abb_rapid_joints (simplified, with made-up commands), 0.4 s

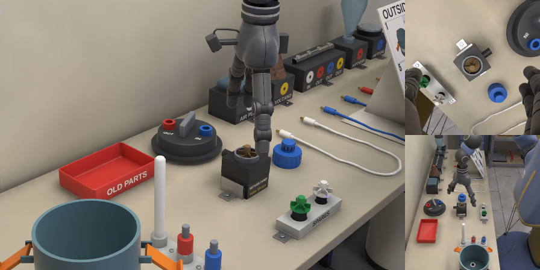R joints 142 6 -118 119 -46 34 -117, 549 114 136, 1 0 -100, 77 -64 1, 152, tips 0 -92 177, 15 90 178, -15 90 178. Torso joints 466. Camera -43 921 616, 58 -67 -46, -74 -67 4
MoveAbsJ [141.6,6.4,-118.3,119.4,-46.5,34.4,-116.9], v10, fine, tool0;
g_MoveTo 152.3;
Set_thumb [0.0,-91.9,176.6];
Set_index [15.2,90.4,178.1];
Set_middle [-15.2,90.0,178.2];
Set_torso [466.0];

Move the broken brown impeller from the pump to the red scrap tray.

MoveAbsJ [141.0,6.4,-118.3,119.3,-46.6,34.0,-115.5], v20, fine, tool0;
g_MoveTo 130.2;
Set_thumb [0.0,-76.4,176.9];
Set_index [15.2,73.5,178.3];
Set_middle [-15.2,73.2,178.4];
